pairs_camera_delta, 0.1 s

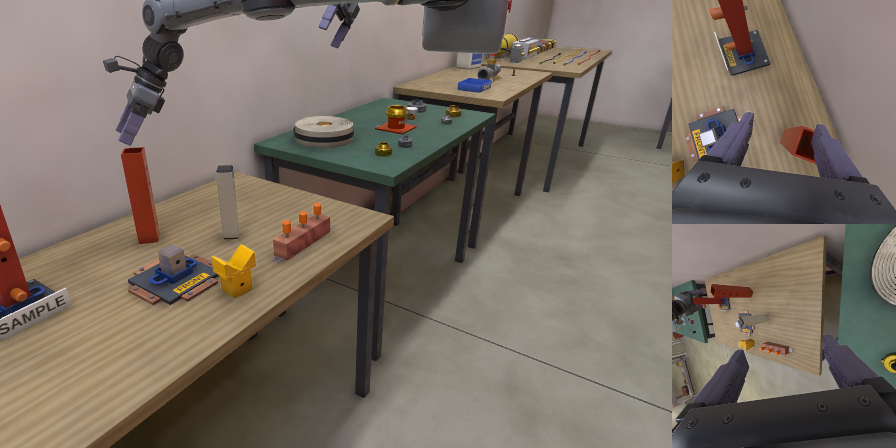R -18 -592 1507, -46 89 -2, 34 19 92, 94. L -493 -211 1125, -50 85 18, -43 -42 80, 74. Base. Camera 629, 1 -89 -45

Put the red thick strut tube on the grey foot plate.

R: position x=+0 y=+0 z=+0 | L: position x=-16 y=-25 z=+28 rotation rx=-1.0 ry=+5.8 rz=+4.0 | base forward=+0 left=+0 turn_left=+0.0
